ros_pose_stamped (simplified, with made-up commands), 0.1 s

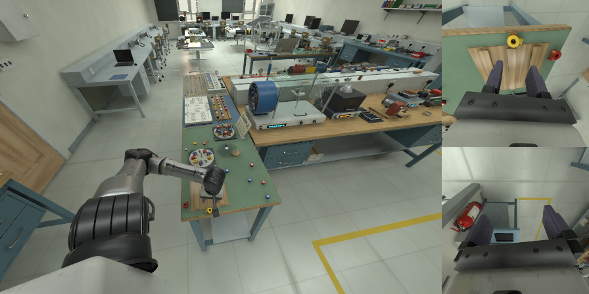R 363 -514 479, 0 0 -100, 0 100 0, 94. L 257 398 89, -14 10 -99, -92 36 16, 44. Base. Head 69 45. Camera 189 76 750, 25 67 -70, 93 -36 0
right_pose: {position: {x: 0.3634, y: -0.5140, z: 0.4788}, orientation: {x: 0.000, y: -1.000, z: 0.001, w: 0.000}}
right_gripper: {position: 0.0940}
left_pose: {position: {x: 0.2570, y: 0.3981, z: 0.0895}, orientation: {x: 0.560, y: -0.824, z: -0.079, w: 0.030}}
left_gripper: {position: 0.0443}
base: {forward: 0.0000, left: 0.0000, turn_left: 0.000}
head: {pan: 1.206, tilt: 0.778}

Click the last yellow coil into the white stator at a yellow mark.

right_pose: {position: {x: 0.3631, y: -0.5136, z: 0.4784}, orientation: {x: 0.000, y: -1.000, z: 0.000, w: 0.000}}
left_pose: {position: {x: 0.2510, y: 0.3754, z: 0.0598}, orientation: {x: 0.545, y: -0.834, z: -0.086, w: 0.032}}
base: {forward: 0.0002, left: 0.0000, turn_left: -0.001}
